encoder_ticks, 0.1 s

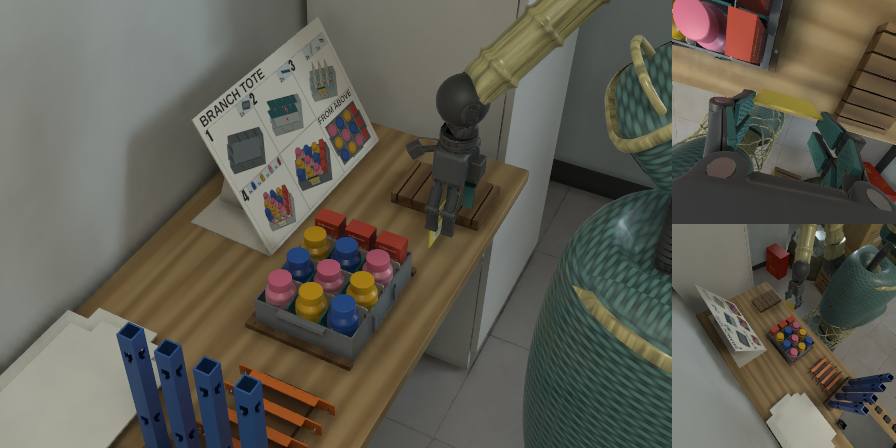R joints 163 22 34 137 -36 -46 44, 456 -81 139, -1 3 -100, 23 -97 -4, 79. Torso joints 465. Base. Camera -201 927 1187, 50 -54 -67, -74 -67 -1
3900,2296,2438,3602,1634,1523,2544,79,465,0,0,2048

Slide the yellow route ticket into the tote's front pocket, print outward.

3879,2250,2503,3579,1683,1537,2572,77,466,0,0,2048
